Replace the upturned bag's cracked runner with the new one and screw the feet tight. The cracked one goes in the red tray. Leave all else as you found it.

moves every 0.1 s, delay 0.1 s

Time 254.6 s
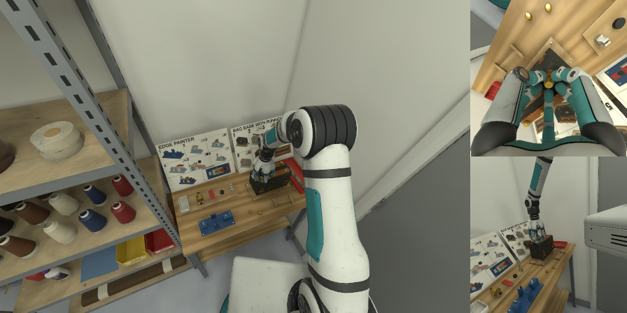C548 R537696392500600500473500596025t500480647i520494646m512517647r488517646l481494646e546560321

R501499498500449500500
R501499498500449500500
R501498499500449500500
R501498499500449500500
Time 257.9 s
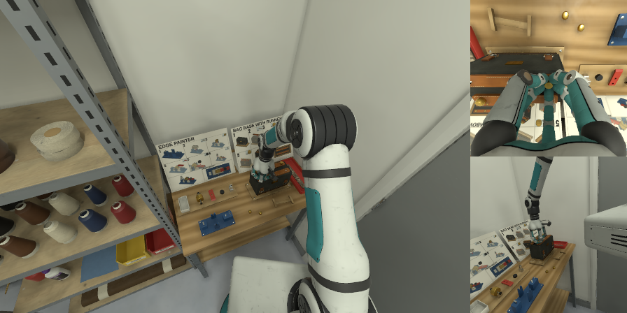C548 R537696392500600500421500561014t500486646i514495646m509512647r491513645l486496645e546560322

R501499499500552500500
R501498499500551500500
R501498499500551500500
R502499499501552500500
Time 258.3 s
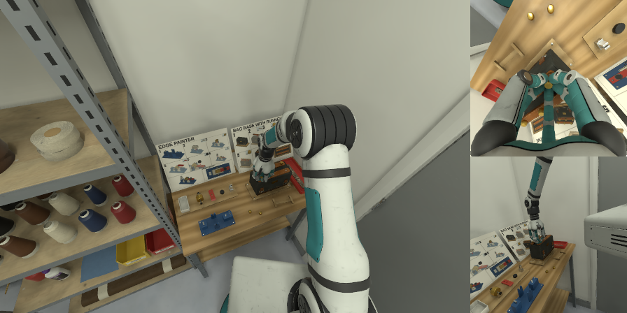C548 R537696392500600500487500599013t500486646i514495646m509512646r491512646l486495645e546560322

R502499499501552500500
R501498499500552500500
R502499499500552500500
R502499499500552500500
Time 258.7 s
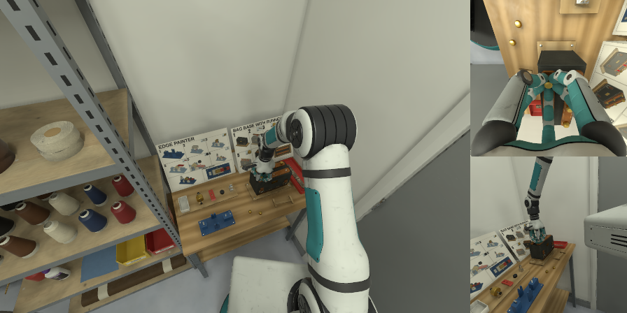C548 R537696392500600500561500579013t500485646i514495646m509511646r491512646l486495645e546560322

R501498498500552500500
R501499498501552500500
R501499498501552500500t500506497m494495496r502494497l506502498
R501498498500552500500
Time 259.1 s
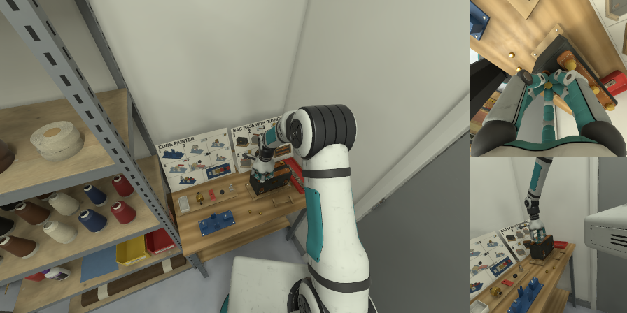C548 R537696392500600500599500513013t500485646i514495646m509511646r491512646l486495645e546560321

R501499499500552500500
R501499499500551500500
R501499498500551500500
R501499498500552500500
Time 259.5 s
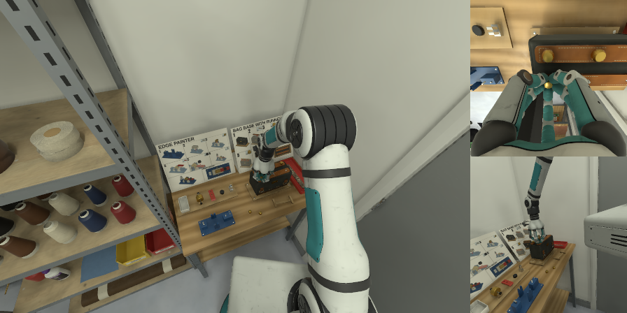C548 R537696392500600500579500439013t500485646i514495646m508512646r490512646l486495646e546560321

R501499498500539500500
R501499499500517500500
Rr503496497l506502496
R501499498501500500500
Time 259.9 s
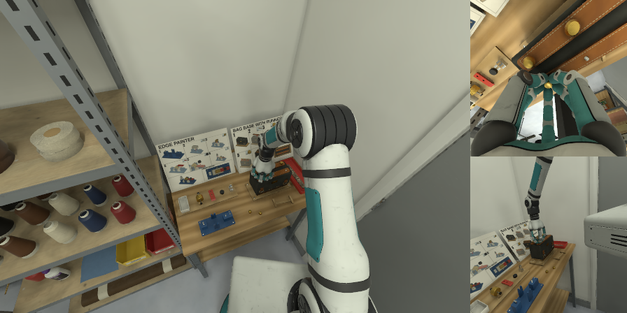C548 R537696392500600500536500407013t500485646i514495646m508512646r490512646l486495646e546560321

hold
hold
Rm495495497r503496498l506502497
Rt500503499i498501499m497498499r501498499l503501499
R501498499500498500500t500499500i501500500m500500499r499500500l500500501
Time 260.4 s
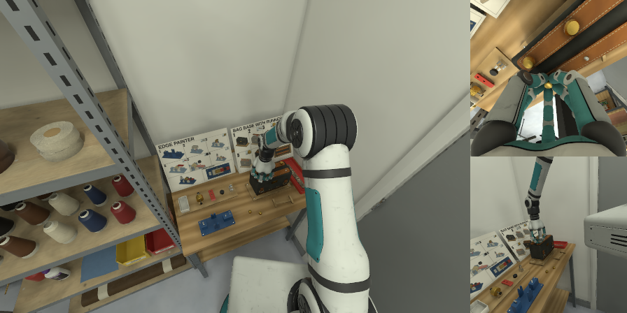C548 R537696392500600500536500407013t500485646i514495646m508512646r490512645l486495646e546560321

R501499499500492500500m500500499l499500500
R501499499500484500500i501500500m500501500r500501500
R501499499500470500500t500499500m501501500r500501500l499500499
R501499499500457500500t500498500i501499500m501501500r499502500l498500500
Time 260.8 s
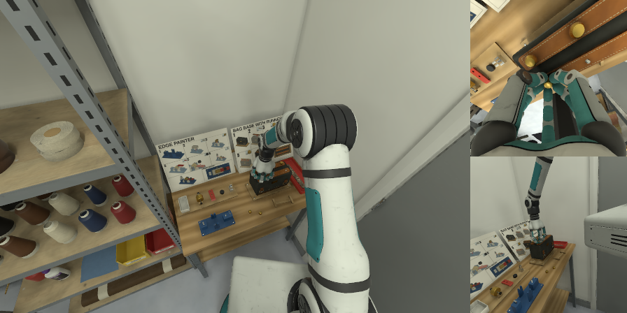C548 R537696392500600500547500412016t500484647i515495646m509513646r489512646l484494646e546560321

R501499499500451500500t500496500i503499500m502502500r498503500l497499500
R501499499500449500500t500497500r499502500
R500499499500449500500i503499500m502503500
R500499499500449500500l499500500
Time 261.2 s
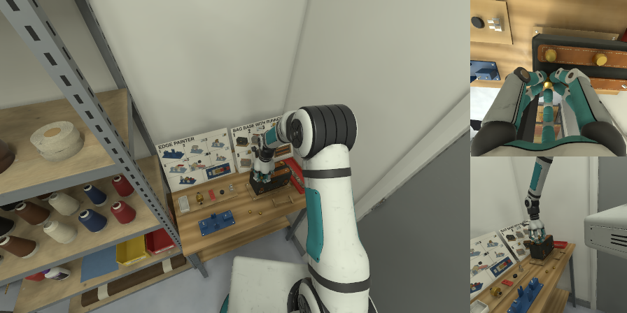C548 R537696392500600500593500464021t500480647i517494646m510514646r488515646l482494646e546560321

R501499499500449500500r500501500
R501499499500449500500r500501501
R501499499500449500500
R501499499500450500500r499501501
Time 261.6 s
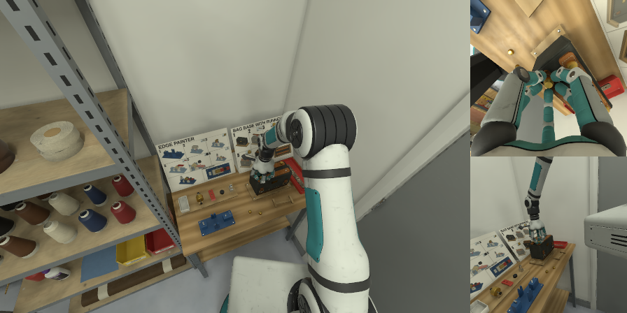C548 R537696392500600500592500539024t500480647i519494646m512516646r488516646l481494646e546560321

R501499499500450500500i501500500
R501499499500449500500
R501499499500449500500
R501498498499449500500
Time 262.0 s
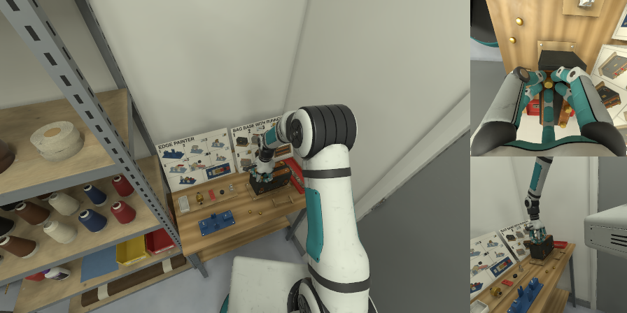C548 R537696392500600501539499592024t500480647i519494646m512516646r488516647l481494646e546560321

R501498498499449500500
R501499499500449500500
R501500499500450500500
R501499499500450500500
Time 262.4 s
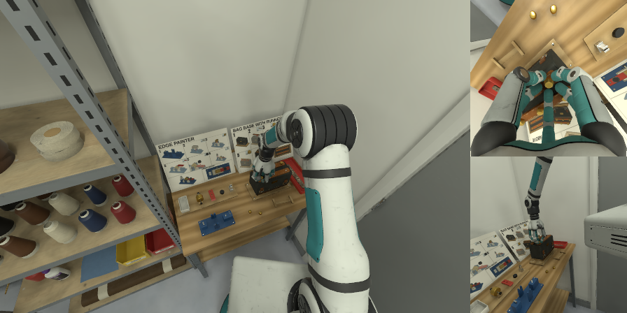C548 R537696392500600500464500593025t500480647i520494646m512516646r488516647l481494646e546560321

R501499499500449500500
R501499499500449500500
R501499499500449500500
R501499499500449500500
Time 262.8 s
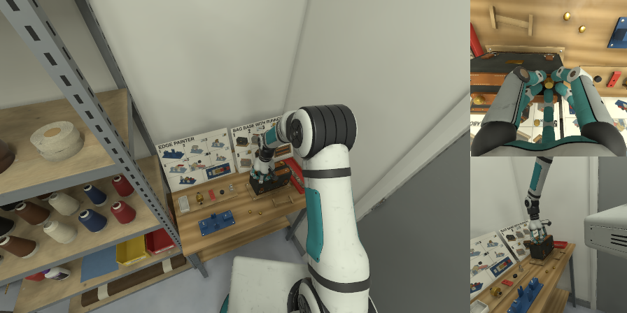C548 R537696392500600500409500542025t500480647i520494646m512516646r488516647l481494646e546560322

R501499499500449501500
R500499499500450501500
R501499498500450500500
R501499498501449500500
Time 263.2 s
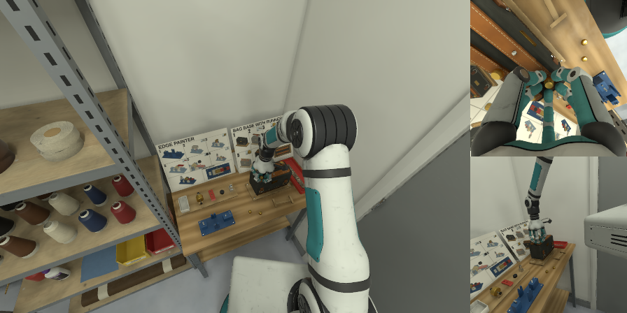C548 R537696392500600500406500467025t500480647i520494646m512516646r488516647l481494646e546560322

R501499499501449500500
R501499499500449500500
R500499499500449500500
R501499499500463500500
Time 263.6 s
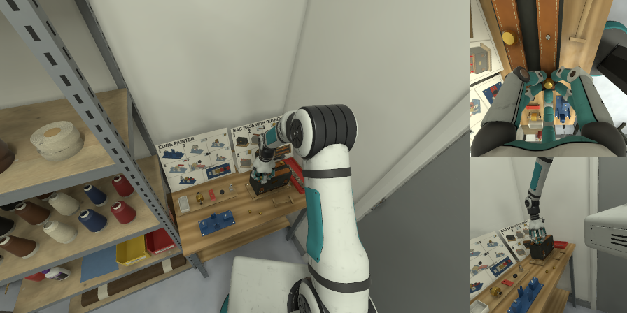C548 R537696392500600500456500410025t500480647i520494646m512516646r488516647l481494646e546560322

R501499499500484500500
hold
hold
Rt500503500i499500501m499499501r502498500l501501501
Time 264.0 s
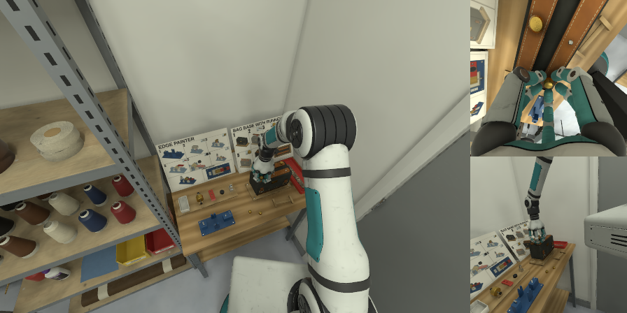C548 R537696392500600500488500401025t500480647i520494646m512516646r488516647l481494646e546560322

Rt500506500i496501501m498497501r503496500l504502501
R501498499500501500500m497496500r503496500
R501498499500505500500i494502500m497495500r503496500l505502500
R501499498500523500500t500503498i495502497m497496497r503497497l505501497
R501499498501542500500t500504497i495502496m497496496r503496496l505501496
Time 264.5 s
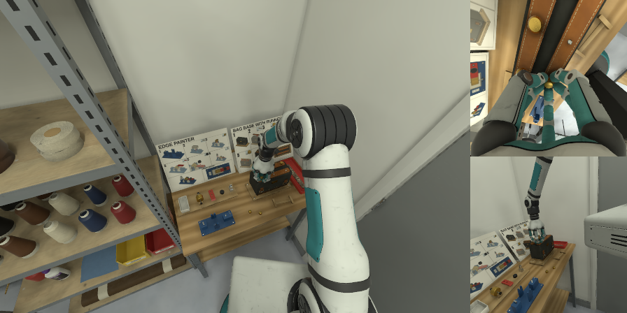C548 R537696392500600500484500401016t500485647i516495647m510513647r490513647l484495647e546560322

R501499499501550500500i497501497m497497497r502496497l504501497
R501498499500551500500t500505498i496501498m497497498r502495498l505501497
R501498499500552500500t500505498i495502498m496496498r503495498l506501497
R501498499500552500500m496496497r503495497
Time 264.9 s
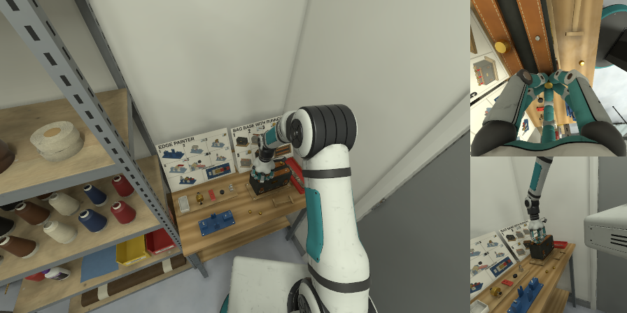C548 R537696392500600500425500434014t500485646i514495646m509512646r491513646l485496646e546560321

R501498499500552500500t500505497r503494497
R501499499500552500500
R501499499500552500500
R501499499500552500500
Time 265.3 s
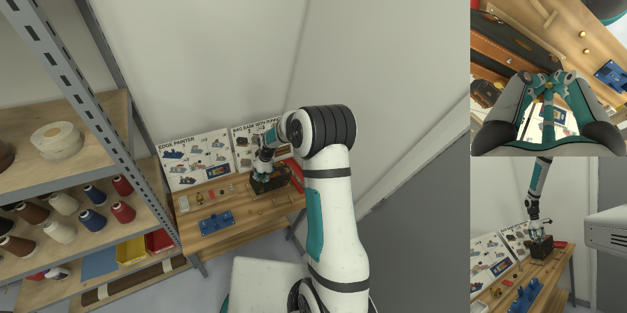C548 R537696392500600500400500507014t500486646i514496646m509512646r491512646l486496646e546560321

R501499499501552500500
R501498499501551500500
R501498499500551501500
R501499499500552501500
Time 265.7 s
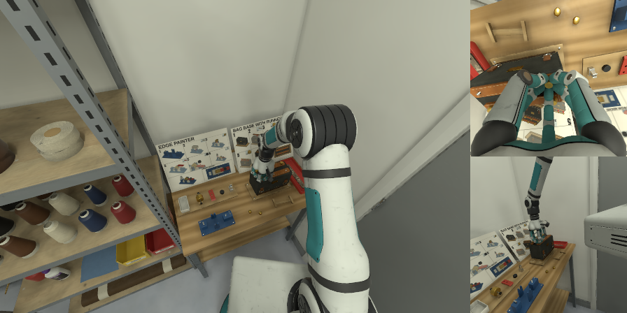C548 R537696392500600500434500575014t500486646i514496646m509512646r491512646l486496646e546560321

R501499499500552500500
R501498499500552500500
R501499499500552500500
R501499499500552500500
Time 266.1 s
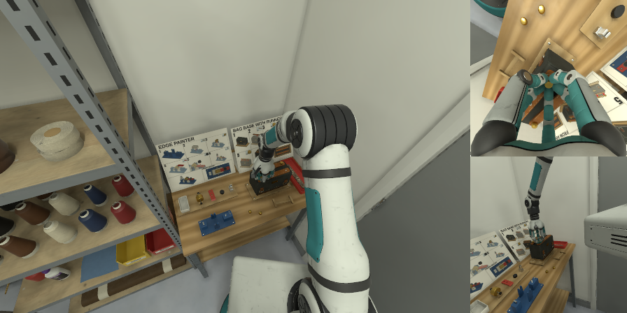C548 R537696392500600500507500600013t500485646i514495646m509512645r491512646l486496646e546560322

R501498499500552500500
R501499499500552500500
R501499499500552500500
R501498499501552500500
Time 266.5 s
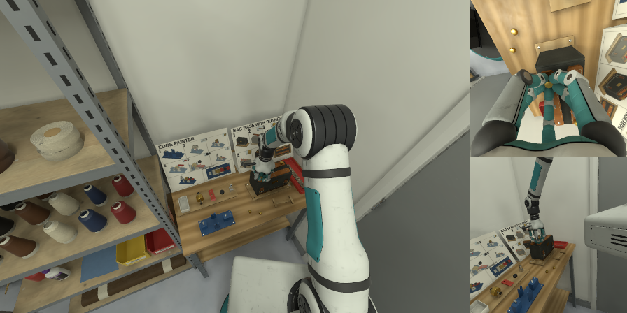C548 R537696392500600500575500566013t500485646i514495646m509512645r491512646l486496646e546560322

R501499499501552500500i496501497m497497498r502494496l505500498
R501499499500551500500
R501499499500551500500
R501499499500552500500
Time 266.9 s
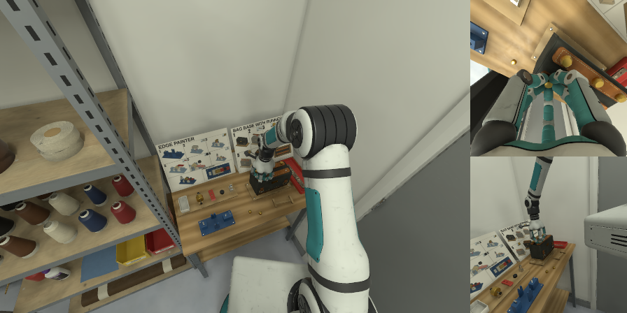C548 R537696392500600500600500493013t500485646i514495645m508512645r491511645l486495646e546560322

R501498499500552500500
R501499499500552500500
R501499499501552500500
R501499498501538500500
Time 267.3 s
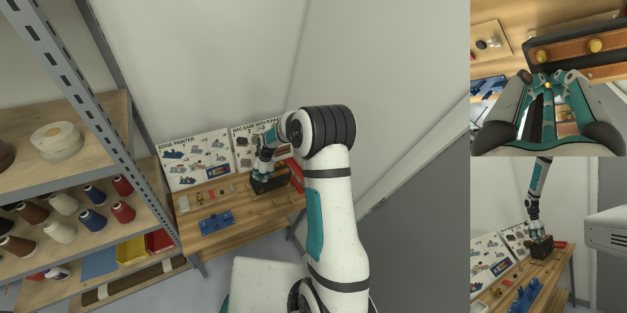C548 R537696392500600500566500425013t500485646i514495645m508512645r491511645l486495646e546560322

R501499499500517500500
Rt500506497i497500499m498497498r502496498l505501497
hold
hold
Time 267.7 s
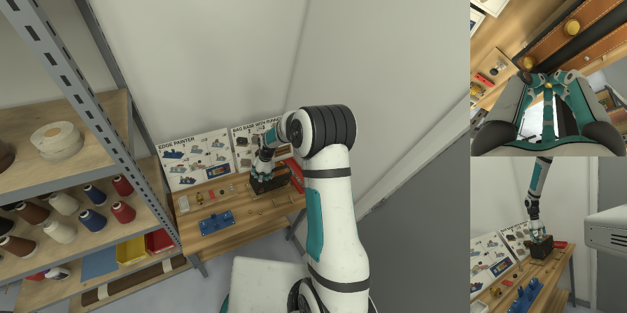C548 R537696392500600500536500407013t500486646i514495645m508512645r491511645l486495645e546560322

Rt500503498i499500499m499498499r501498499l502501499
Rt500499500i500500499m499500500r500500499l500500501
R501499498500495500500i501500500m500501500r500501500l499500500
R501499498500488500500t500499500m501501500r500501500l499499500
R501499499500476500500t500499500i501500500r499501500
R501499499500461500500t500498500i502499500m501501500l498499500
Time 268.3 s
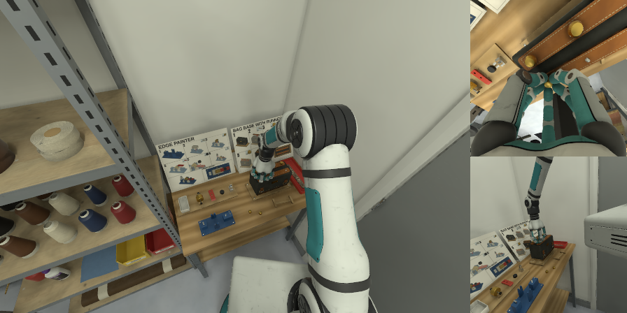C548 R537696392500600500544500410015t500484646i515495645m509513645r490512645l485495646e546560321

R501499499500452500500t500497500i503499500m502502500r498502500l497499500
R501499499500450501500t500498500i501499500m501501500l498500500
R501499499500449501500t500498500i502499501m502502501r499502501l498500500
R501499499500449500500r499502501l498500500
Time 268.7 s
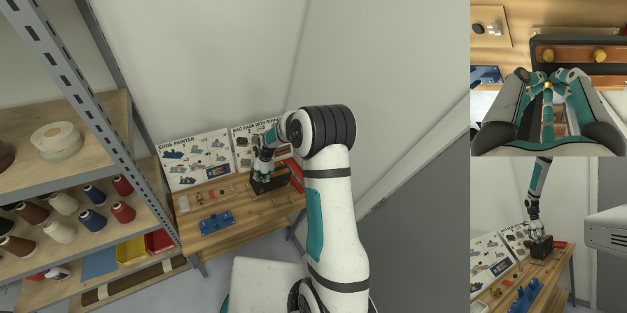C548 R537696392500600500590500456020t500481646i517494645m510514645r489514645l483494646e546560322

R501499498500449500500i502500501m502502501r499502501
R501499498500449500500t500499500i502500501
R501499499500449500500r500502501
R500499499500449500500
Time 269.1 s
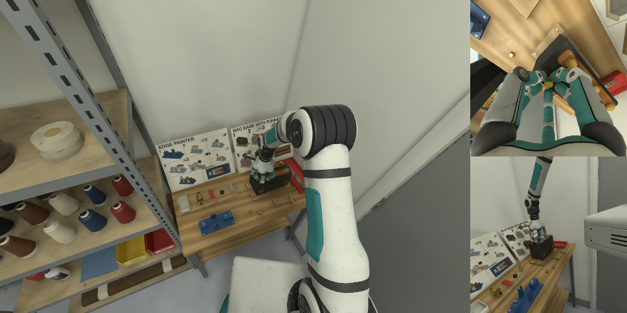C548 R537696392500600500595500532023t500480646i518494646m512516646r488515646l481494646e546560321

R501499499500450501500
R501499499500450501500
R501499499500449500500
R501499499500449500500
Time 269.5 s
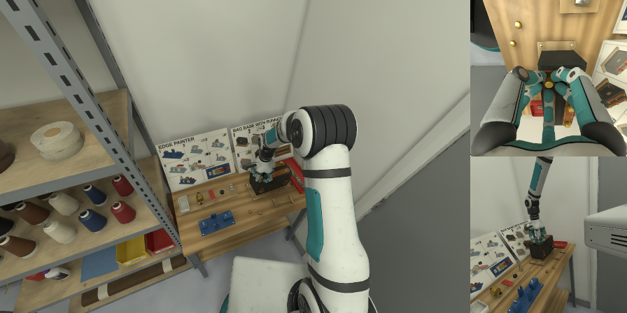C548 R537696392500600500546500589025t500480646i519494646m512516646r488517647l481494646e546560321

R501499499500449500500
R501499499500449500500
R501499499500449500500
R501499499500450500500
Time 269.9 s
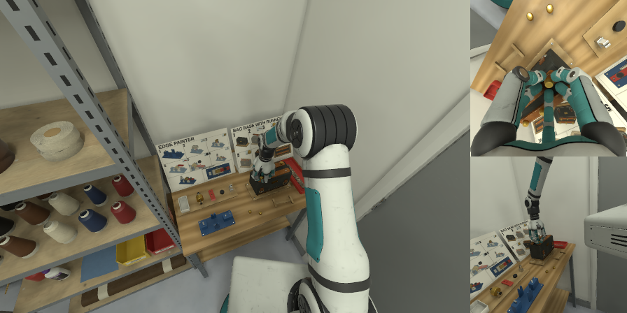C548 R537696392500600500471500596025t500480646i519494646m512516646r488517647l481494646e546560322

R501499499500450500500
R500499499500449500500
R500499499500449500500
R501499498500449500500
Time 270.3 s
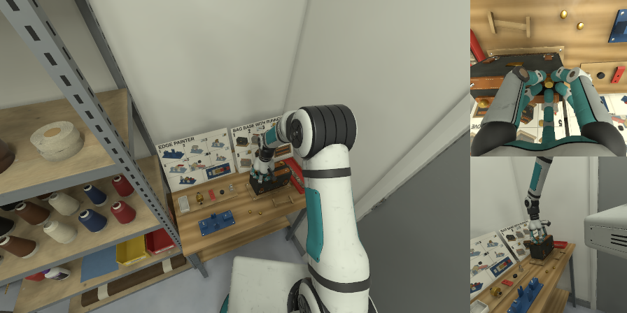C548 R537696392500600500413500549025t500480646i519494646m512516646r488517647l481494646e546560322

R501499498500449501500
R501498499500449501500
R501498499501450500500
R501499499501450500500
